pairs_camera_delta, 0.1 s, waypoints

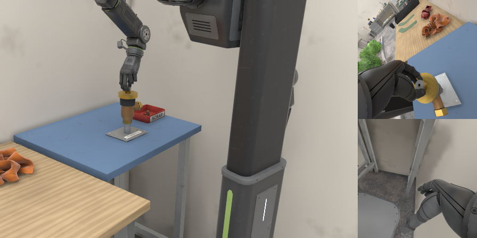R 244 263 1576, -26 96 3, -58 -18 80, 81, tips 13 -10 103, 18 89 104, 3 90 105, -11 90 102, -24 88 86. L -192 -121 1452, 0 87 49, 30 -47 83, 17, tips 13 -24 104, 21 -54 105, 5 -53 105, -9 -36 47, -19 -35 43. Base. Camera 1402, 6 -94 -34

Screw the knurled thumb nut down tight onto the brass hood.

R: position x=+0 y=+0 z=+0 | L: position x=+1 y=-1 z=-1 rotation rx=+0.2 ry=-3.8 rz=-1.3 grip=+1 thumb thumb_x=+0 thumb_y=+1 thumb_z=+0 index index_x=+0 index_y=-1 index_z=+0 middle middle_x=+0 middle_y=-1 middle_z=+0 ring ring_x=+0 ring_y=+0 ring_z=+0 little little_x=+1 little_y=+2 little_z=+1 | base forward=+1 left=+0 turn_left=+0.0
